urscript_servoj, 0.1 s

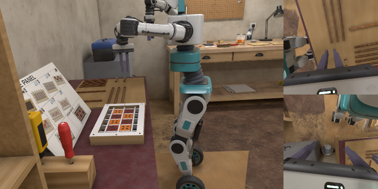R joints 135 54 -100 124 -54 98 -110, 310 -208 281, 0 0 -100, 0 100 0, 128. L joints 102 44 -99 113 98 -86 -10, 411 169 121, 0 0 -100, 98 20 0, 22. Torso joints 386. Base. Camera -19 1447 450, 23 -91 -35, -97 -23 -5
servoj([2.3536, 0.9404, -1.7446, 2.1581, -0.9346, 1.7071, -1.9202]) # right
rq_move(0) # right
servoj([1.7766, 0.7617, -1.7207, 1.9706, 1.7096, -1.5083, -0.1754]) # left
rq_move(212) # left
set_torso([0.386])
set_base([0.000, 0.000, 0.0000])

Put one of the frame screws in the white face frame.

servoj([2.3534, 0.9414, -1.7445, 2.1579, -0.9345, 1.7066, -1.9211]) # right
servoj([1.7529, 0.5870, -1.7134, 1.8358, 1.7080, -1.4848, -0.1375]) # left
set_base([0.000, 0.000, 0.0002])
